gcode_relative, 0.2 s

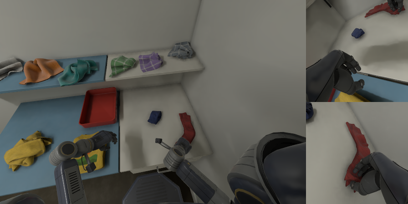R 290 -202 776, 3 -3 -100, 64 -77 4, 19, tips 15 30 124, 21 64 126, 4 63 125, -12 64 122, -28 65 109. L 349 172 851, 6 -7 -100, -64 76 -9, 23, tips 15 -28 124, 21 -66 125, 4 -66 125, -12 -66 121, -28 -68 109. Base. Head -10 52. Camera 110 -18 1490, 60 -10 -79, -17 -98 0

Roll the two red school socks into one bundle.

T1 G91 G1 X-1.3 Y0.4 Z0.3 A0.0 B0.0 C0.0 S9.3
T1 M100 (thumb) 0.1 4.3 0.1
T1 M100 (index) -0.1 -4.3 0.6
T1 M100 (middle) 0.1 -3.2 0.6
T1 M100 (ring) 0.0 -4.7 0.0
T1 M100 (little) -0.1 -5.7 0.0
T2 G91 G1 X0.0 Y0.0 Z0.0 A0.0 B0.0 C0.0 S23.6
